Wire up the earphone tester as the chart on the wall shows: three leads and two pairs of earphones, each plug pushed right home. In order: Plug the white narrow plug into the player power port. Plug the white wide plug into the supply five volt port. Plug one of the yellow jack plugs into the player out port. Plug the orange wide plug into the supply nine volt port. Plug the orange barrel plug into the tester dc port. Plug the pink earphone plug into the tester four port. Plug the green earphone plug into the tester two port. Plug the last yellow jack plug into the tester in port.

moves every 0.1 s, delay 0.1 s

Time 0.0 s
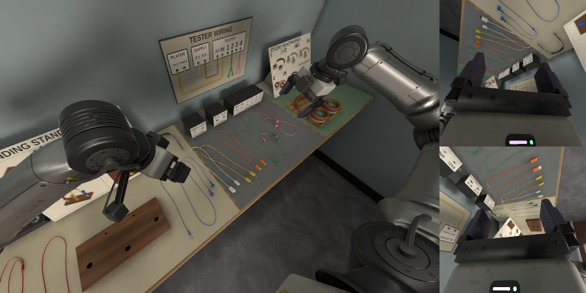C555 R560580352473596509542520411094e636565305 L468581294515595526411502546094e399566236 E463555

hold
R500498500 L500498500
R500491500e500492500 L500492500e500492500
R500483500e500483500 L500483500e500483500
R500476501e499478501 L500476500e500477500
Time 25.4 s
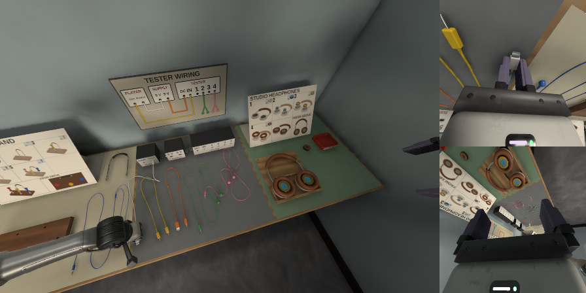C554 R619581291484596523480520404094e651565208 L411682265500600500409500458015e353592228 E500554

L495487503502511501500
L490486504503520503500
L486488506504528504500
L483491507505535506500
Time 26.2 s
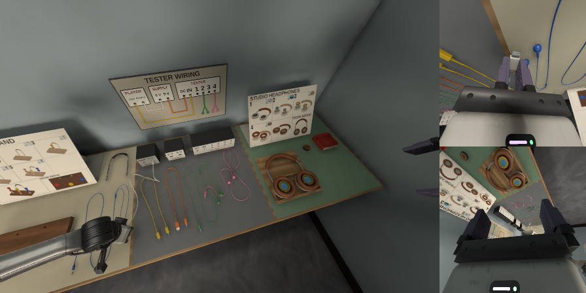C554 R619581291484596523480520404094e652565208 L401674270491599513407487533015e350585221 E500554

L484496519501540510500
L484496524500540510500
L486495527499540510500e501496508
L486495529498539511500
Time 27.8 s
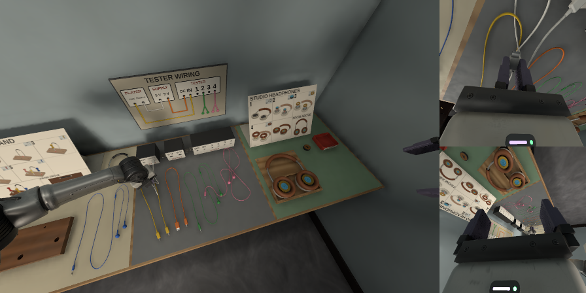C554 R619581291484596523480520404094e651565208 L419669325494599510579499562015e375590267 E500554

L541500541493527497500
L531504538495521497500
L520508534497515498500
L507509526498508499500
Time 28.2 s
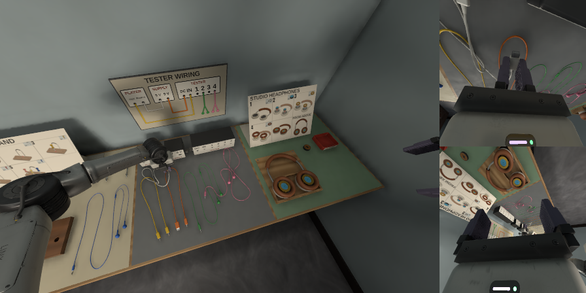C554 R619581291484596523480520404094e651565208 L435670342500600501595500531015e392593281 E500554

L499510520
L496507512
L498504506
hold
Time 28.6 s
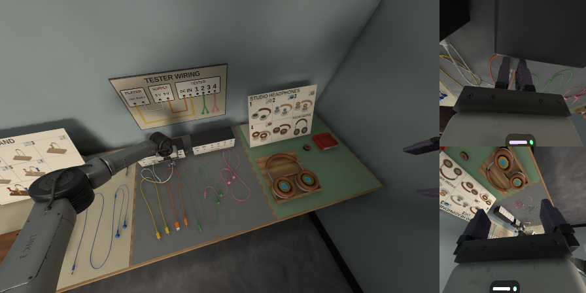C554 R619581291484596523480520404094e651565208 L435673349500600500596500527015e398595283 E500554

hold
hold
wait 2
L499500502
L499500503
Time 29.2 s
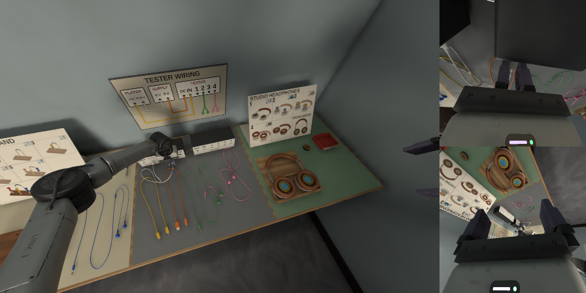C554 R619581291484596523480520404094e652565208 L435673350500600500596500527015e399596283 E500554

L499500505
L498500507500501500500
L498500508
L498500507
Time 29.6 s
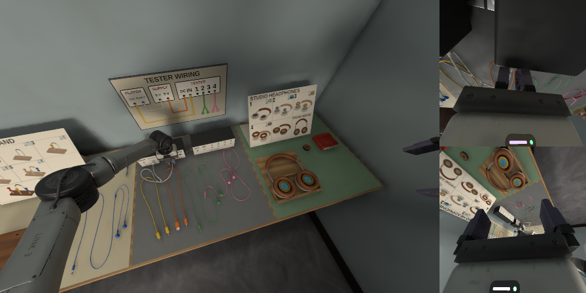C554 R619581291484596523480520404094e652565208 L434673353500600500597500526015e401596285 E500554

L498500505
L498500505
L498500505
hold
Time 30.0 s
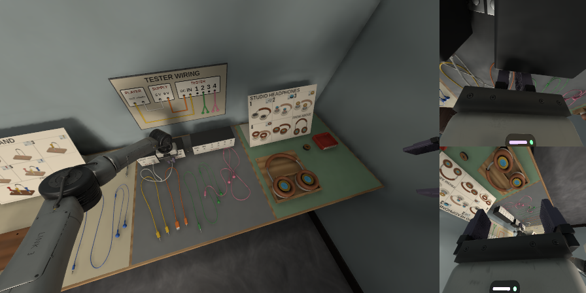C554 R619581291484596523480520404094e651565209 L434673353500600499597500526015e402596285 E500554

hold
L498500506
L498500508
L497500510
L497500511
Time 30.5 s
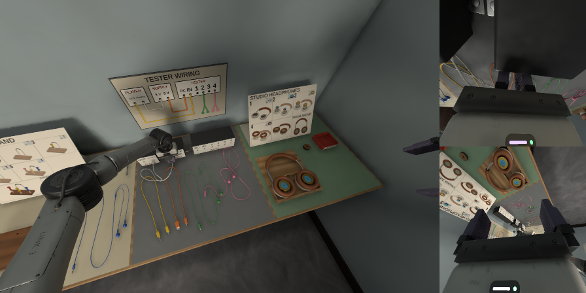C554 R619581291484596523480519404094e651565209 L434673354500600499597500526015e403596286 E500554

L497500510
hold
hold
hold
hold
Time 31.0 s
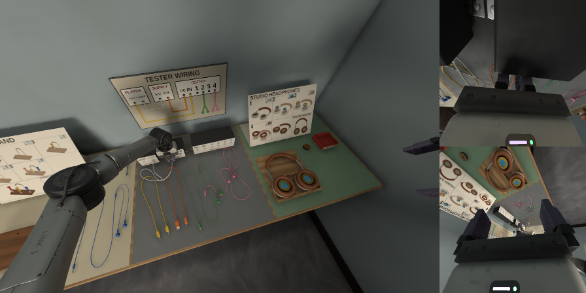C554 R619581291484596523480519404094e651565209 L434673355500600498597500526015e404596286 E500554

L497500509
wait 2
L499500504
L500500500
L500500499
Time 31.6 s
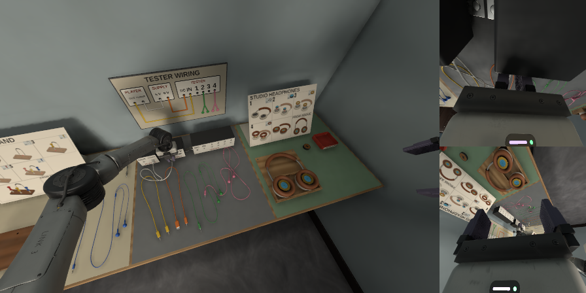C554 R619581291484596523480520404094e651565209 L434673355500600499597500526015e403596285 E500554

hold
hold
L500500499500500500515
hold
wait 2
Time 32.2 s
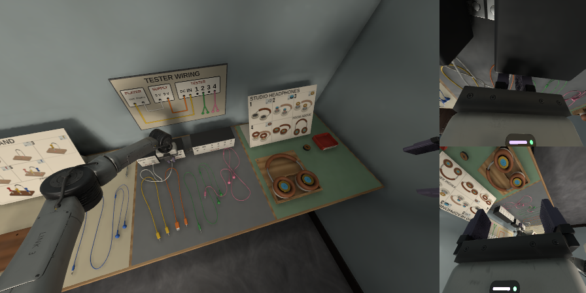C554 R619580291484596523480520404094e651565208 L434673354500600500597500526015e402596285 E500554

hold
hold
hold
hold
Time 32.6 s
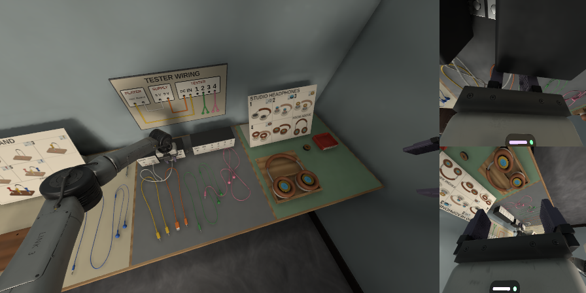C554 R619581291484596523480520404094e652565208 L434673354500600500597500526030e402596285 E500554

L501498499500500500504
L501495498
L501489495501498500500
L501484490501494500500
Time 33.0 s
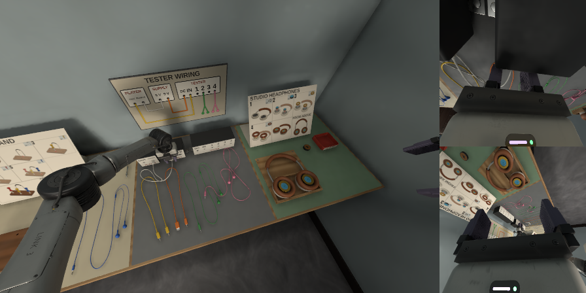C554 R619581291484596523480520404094e651565208 L434671353500600501596500527034e400595284 E500554

L500483482503485500500
L501485475504477500500
L500490469505469499500
L500493468507463498500
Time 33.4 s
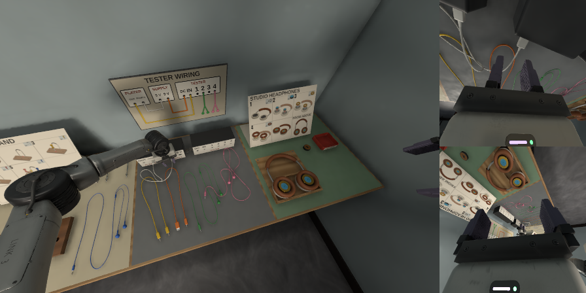C554 R619581291484596523480520404094e652565208 L434665345499600505587498550034e392591281 E500554

L499495467508460496500
L499496466508460495500
L499496466507460494500
L500496466507460493500
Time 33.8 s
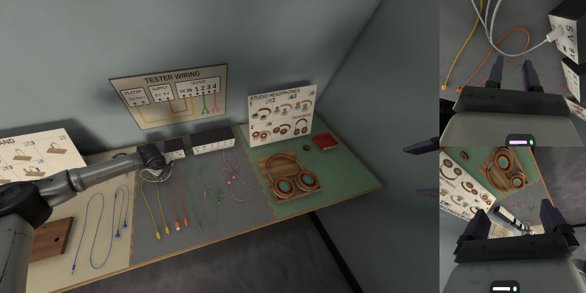C554 R619581291484596523480520404094e652565208 L434663329499598518539484591034e377590269 E500554

L499495466507460492500e480502478
L499496466507461491500
L499497466507461490500
L499498466506461490500
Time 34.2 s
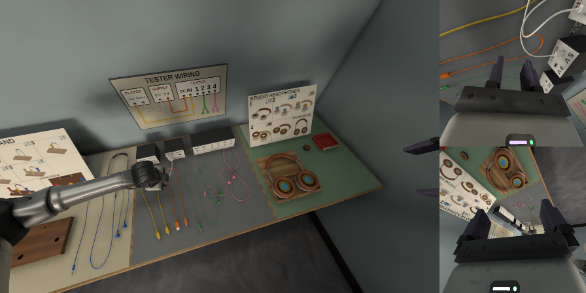C554 R619581291484596523480520404094e652565208 L433661315498596528481472594034e368592259 E500554

L499501465504461489500
L500504465501461488500
L500506464499461488500
L499507464498461488500e492507482
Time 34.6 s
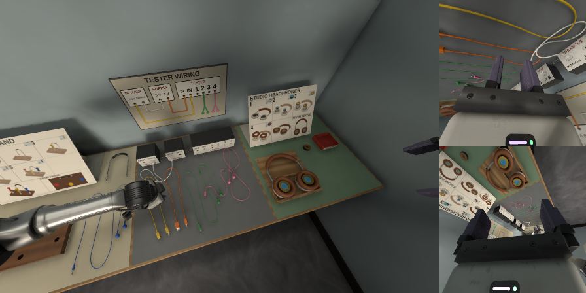C554 R619581291484596523480520404094e652565208 L433661302498595530435476572034e365596252 E500554

L499508464498461489500
L498508464498461489500
L500508463498461489500
L499507463497460490500
